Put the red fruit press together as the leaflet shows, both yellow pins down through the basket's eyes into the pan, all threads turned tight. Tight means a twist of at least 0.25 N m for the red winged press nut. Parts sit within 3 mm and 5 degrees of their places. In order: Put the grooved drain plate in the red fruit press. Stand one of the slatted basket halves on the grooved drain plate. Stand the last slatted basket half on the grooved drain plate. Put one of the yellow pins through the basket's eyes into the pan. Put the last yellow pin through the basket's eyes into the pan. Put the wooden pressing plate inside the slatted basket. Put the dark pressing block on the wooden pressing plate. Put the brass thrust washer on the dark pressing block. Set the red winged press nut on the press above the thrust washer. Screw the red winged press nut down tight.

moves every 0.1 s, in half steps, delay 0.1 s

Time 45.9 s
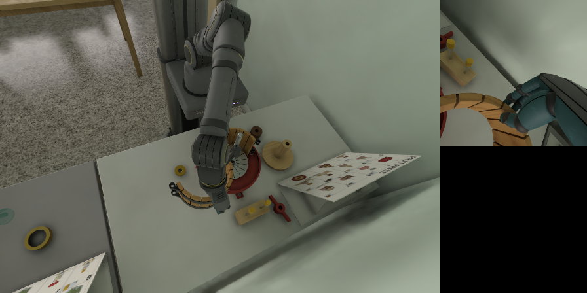C561 R518642287488596525539527412007t513527604i521547606m505547605e515573372

R611482562e536476557
R610484562
R600500558
R586518551
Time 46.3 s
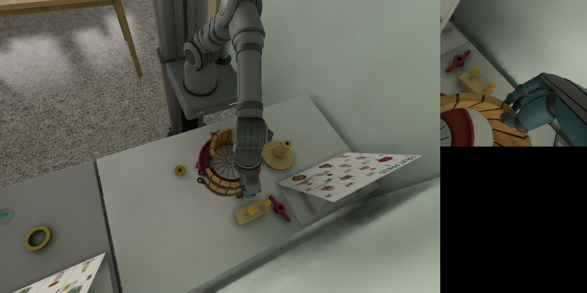C561 R540640299488596524539527412007t513527604i521547606m505547605e523568385

R557534534
R529540518
R507528504
R500514500
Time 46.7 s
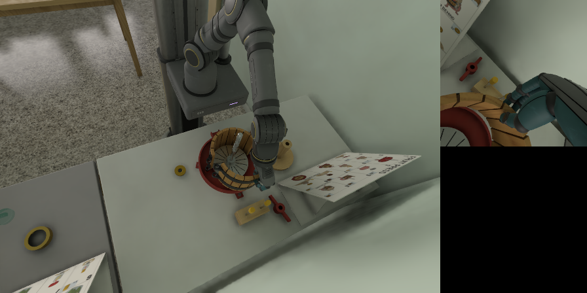C561 R548646304488596525539527412007t513527604i521547606m505548605e525568387

hold
hold
hold
R494510510502500500500
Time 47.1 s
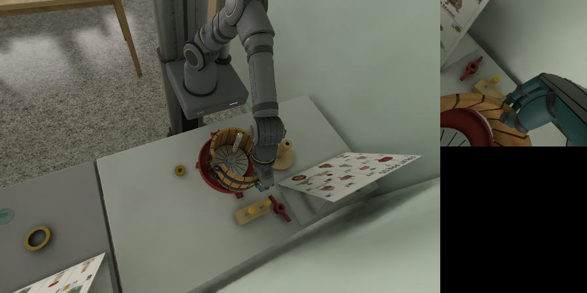C561 R548647304488596525539527412007t513527604i521547606m505548605e525569386

R488524517501502498500
R483536525
R481538523500504498500
R486534518
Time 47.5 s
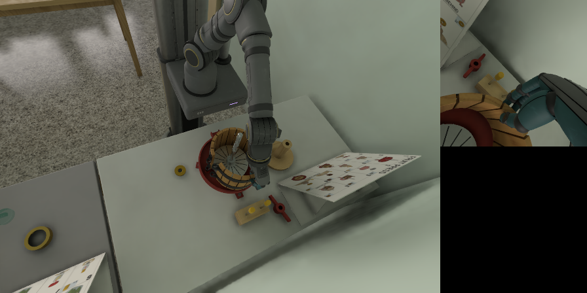C561 R546652307490596525539527412007t513527604i521547606m505547605e524567387

R492530510
R497524505
R499520502
R497512505
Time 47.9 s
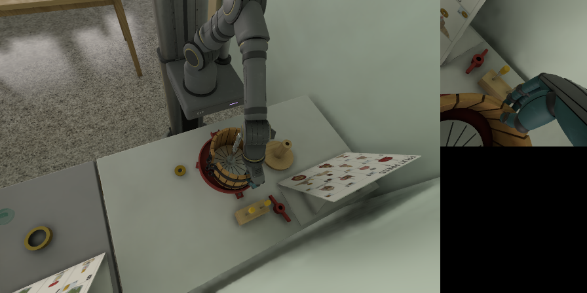C561 R545658309490596525538527412007t513527604i521547606m505548605e524568387

R494504508
R493498512
R490498517
R490498519
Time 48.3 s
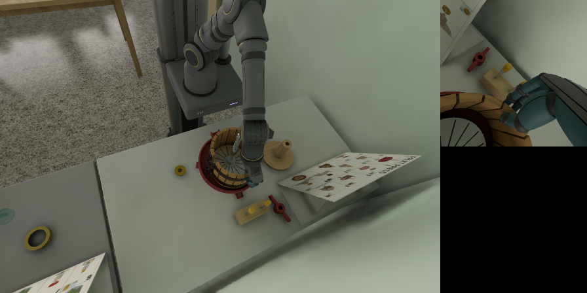C561 R544658310490596525538527411007t513527604i521547606m505547605e523567388

R489498521
R491498521
R490498519
hold
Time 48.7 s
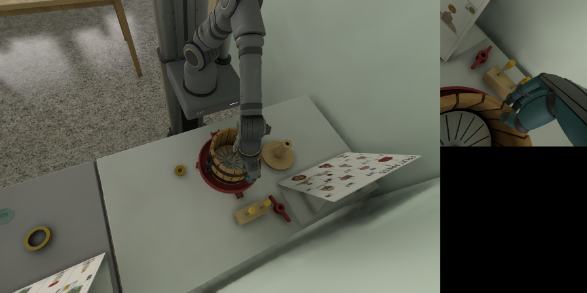C561 R542658314490596525538527411007t513527604i521547606m505548605e522565390

hold
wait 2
R500498500502502500500
hold
R500498502
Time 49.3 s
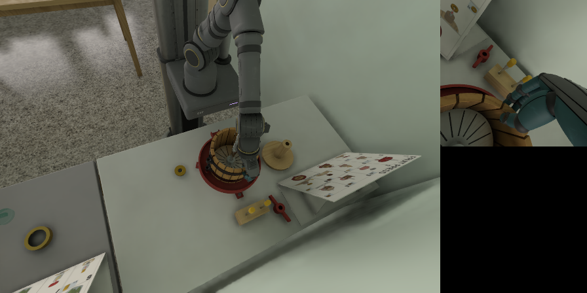C561 R542658315491596525538527411007t513527604i521547606m505548605e521565390

R500498500500502500500
hold
hold
hold
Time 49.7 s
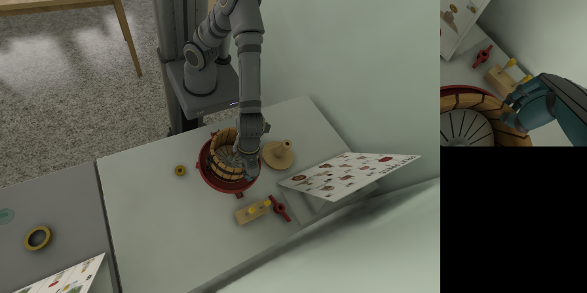C561 R542658315491596525537527411007t513527604i521547606m505547605e521565391

hold
hold
R498500500
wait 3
R498502499500500500500t502511496i499495498m500495498
Rt500501500i500499500m500499500
Rt500499500i500501500m500501500
Rt500499500i500502500m500502500
R498500500t500499500i500503500m500503500
Rt500498500i500503500m500503500
Rt500492500i500511500m500509500
Rt500488500i500515500m500510500
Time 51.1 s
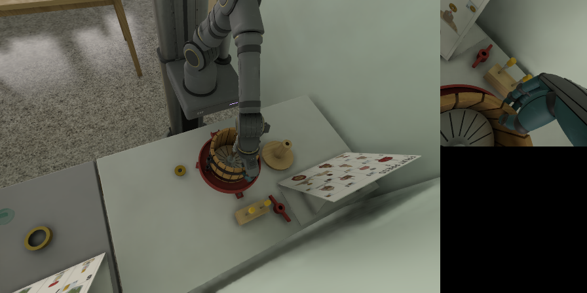C561 R542658315491596525537527411013t513525604i521550606m505551605e521565391

Rt500484500i500518499m500514500
Rt500483500i498514500m500516500
Rt500483500i499517499m500518500
Rt500482499i499518500m500521500
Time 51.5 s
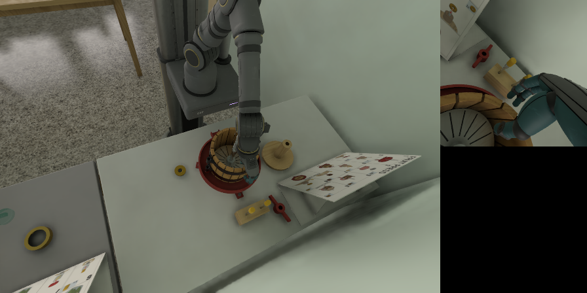C561 R542658315491596525537527411050t513506605i520570606m505568605e521565391

Rt500486499m500517500
Rm500512500
Ri500504499
Rt499500500i500501500m501500500
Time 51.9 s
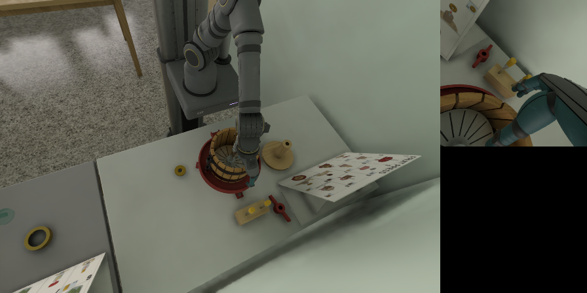C561 R542658315491596525537527411081t513490604i520587605m505588606e521565391

Rt500506501i500494500m500493500
Rt500511501i500488501m500489500
Rt500514501i500488500m500489500
Rt500512500i500489500m500489500
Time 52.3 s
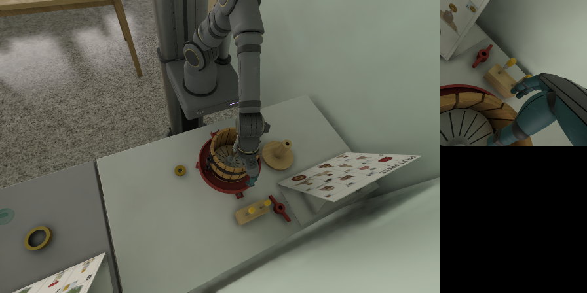C561 R542658315491596525537527411069t513498605i520579606m505581606e521565391

Rt500510500i500490500m500488500
Rt500502500i500499500m500498500
Rt500510499i500495499m500495499
Rt500504500i500497500
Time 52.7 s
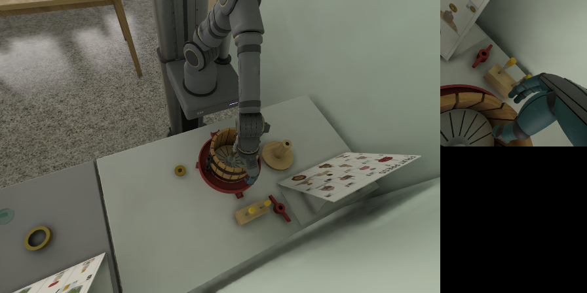C561 R542658315491596525537527411049t513509605i520570605m505571606e521565391

Rm500496500
Rt500505500i500496500m500496500
Rt500499500i500499500m500499500
Rt500499500i500501500
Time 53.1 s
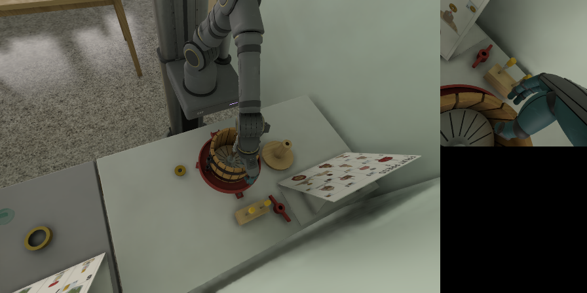C561 R542658315491596525537527411039t513514605i520565605m505566605e521565391

R501486496
R502468491500498500500i500501500
R507456476497490497500
R508456457492480494500
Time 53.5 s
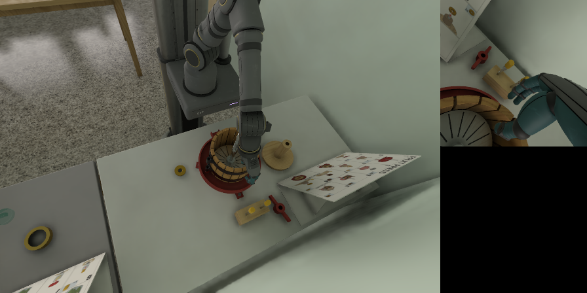C561 R542654314491597524538526411042t513512605i520566605m505567605e520564391

R512474439487470491500
R515496433485464489500
R515518433485462489500
R513526433485460487500e496532439
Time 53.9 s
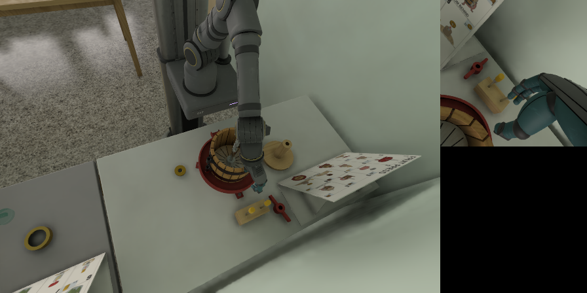C561 R545652304492598517554518418042t513512605i520566605m505567605e519566387

R513530433483460488500
R513532433483460488500
R512530438485464487500
R510526446487468489500
